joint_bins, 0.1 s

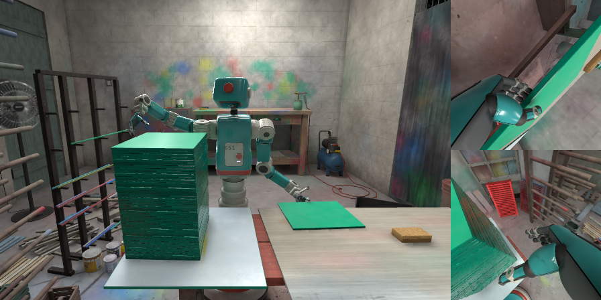R joints 96 136 -55 99 -60 82 -120, 170 -415 396, 54 58 -61, 41 -81 -41, 63, tips 10 -8 81, 14 69 82, 3 70 83, -8 70 80, -19 69 68. L joints -14 -3 75 61 111 -68 57, 109 371 14, 92 24 32, -29 -12 95, 21, tips 10 -16 82, 14 -46 83, 3 -47 82, -8 -48 80, -18 -48 72. Torso joints 175. Camera 1292 -44 549, -98 0 -22, 0 100 0

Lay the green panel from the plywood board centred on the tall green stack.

128 128 128 128 128 128 128 255 128 128 128 128 128 128 128 128 128 128 128 128 128 128 128 129 127 127 130 127 130 129 89 128 128 128 128 128 128 128 128 128 128 128 128 128 128 128 128
